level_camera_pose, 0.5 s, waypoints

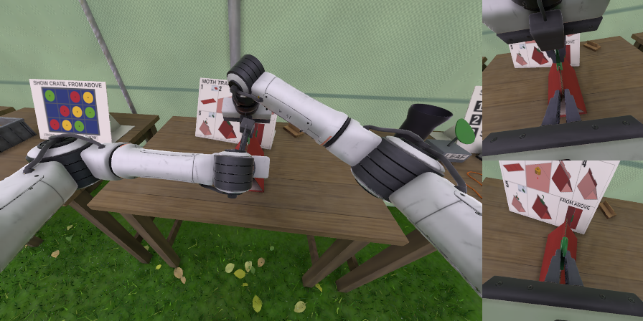R 24 307 493, 6 85 53, 99 0 -11, 10. L 12 344 387, 9 61 79, 99 0 -11, 11. Base. Head 6 41. Camera 492, 0 66 75, 100 0 0
R506577373506585553599500489010 L503586347509561579599500489011 B500500500 E500500

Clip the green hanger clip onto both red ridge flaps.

R506582373506585553599500489000 L503586347509562578599500489016
